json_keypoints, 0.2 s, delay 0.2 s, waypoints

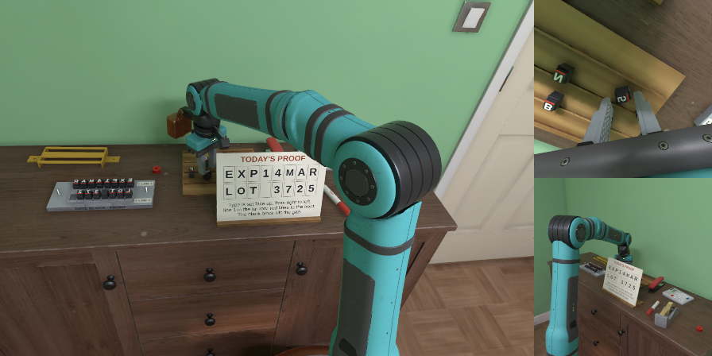R 607 359 50, 0 0 -100, -76 64 0, 31. Camera -249 284 745, 76 -9 -64, -4 -99 9
{"arm": {"points": [606.3, 359.2, 170.4, 626.0, 343.1, 50.4, 587.2, 375.8, 50.4]}}

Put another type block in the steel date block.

{"arm": {"points": [607.2, 360.0, 151.9, 626.0, 343.1, 31.9, 587.7, 376.2, 31.9]}}
